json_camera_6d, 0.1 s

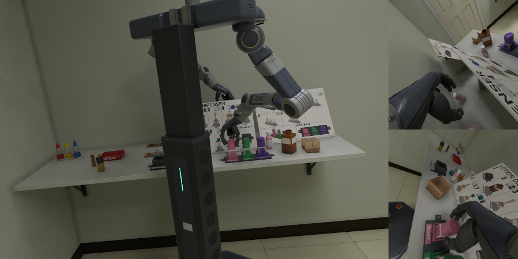R 185 65 1497, 12 97 23, -83 -3 55, 47, tips 14 15 124, 24 78 126, 7 78 125, -10 39 63, -21 39 56. L 185 -146 1796, 12 96 25, -99 9 13, 50, tips 16 -14 124, 24 -79 125, 6 -79 125, -10 -40 66, -21 -39 60. Base. Camera 532, -12 -96 -24
{"right": {"position": [0.185, 0.065, 1.497], "rotation": [-0.539, 0.259, -0.802, -0.834, -0.033, 0.550], "gripper": 0.047, "thumb": [0.014, 0.015, 0.124], "index": [0.024, 0.078, 0.126], "middle": [0.007, 0.078, 0.125], "ring": [-0.010, 0.039, 0.063], "little": [-0.021, 0.039, 0.056]}, "left": {"position": [0.185, -0.146, 1.796], "rotation": [-0.105, 0.260, -0.960, -0.987, 0.091, 0.133], "gripper": 0.050, "thumb": [0.016, -0.014, 0.124], "index": [0.024, -0.079, 0.125], "middle": [0.006, -0.079, 0.125], "ring": [-0.010, -0.040, 0.066], "little": [-0.021, -0.039, 0.060]}, "base": [0.000, 0.000, 0.000]}

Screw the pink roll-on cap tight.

{"right": {"position": [0.186, 0.066, 1.496], "rotation": [-0.288, 0.261, -0.921, -0.950, 0.043, 0.309], "gripper": 0.048, "thumb": [0.015, 0.015, 0.124], "index": [0.024, 0.078, 0.126], "middle": [0.006, 0.077, 0.125], "ring": [-0.010, 0.040, 0.064], "little": [-0.021, 0.039, 0.058]}, "left": {"position": [0.185, -0.146, 1.796], "rotation": [-0.106, 0.259, -0.960, -0.987, 0.091, 0.133], "gripper": 0.050, "thumb": [0.016, -0.014, 0.124], "index": [0.024, -0.080, 0.125], "middle": [0.006, -0.079, 0.125], "ring": [-0.010, -0.040, 0.066], "little": [-0.021, -0.039, 0.059]}, "base": [0.000, 0.000, 0.000]}
